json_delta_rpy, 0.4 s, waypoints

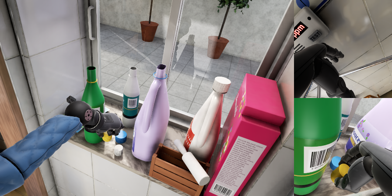R 431 -493 91, 17 19 -97, 84 -54 4, 28, tips 17 25 123, 25 68 125, 6 70 124, -13 42 57. L 478 250 476, 0 0 -100, -100 0 0, 96, tips 17 13 122, 29 -106 123, 6 -107 125, -18 -107 121. Camera -23 -793 630, 78 28 -56, 40 -91 11

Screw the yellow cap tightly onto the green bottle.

{"right": {"position": {"x": -27.6, "y": -18.5, "z": 68.9}, "rotation": {"roll": 38.8, "pitch": -9.9, "yaw": -23.2}, "grip": 0.15, "thumb": {"thumb_x": 1.1, "thumb_y": 12.8, "thumb_z": -2.9}, "index": {"index_x": -1.0, "index_y": -7.5, "index_z": -1.8}, "middle": {"middle_x": 0.0, "middle_y": -6.5, "middle_z": -1.7}, "ring": {"ring_x": 0.1, "ring_y": 0.4, "ring_z": -0.9}}, "left": {"position": {"x": 0.1, "y": -0.4, "z": 0.5}, "rotation": {"roll": 0.0, "pitch": -0.1, "yaw": 0.0}}}
